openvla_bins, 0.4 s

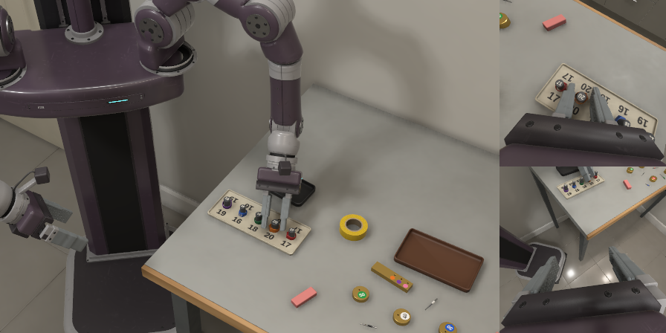R -356 125 1489, 65 37 66, 47 48 -74, 94. L 54 127 1653, -12 99 7, -98 -13 13, 31. Camera 1283, 0 -71 -71

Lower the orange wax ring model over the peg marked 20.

128 128 128 128 128 128 255 132 81 108 128 128 129 107
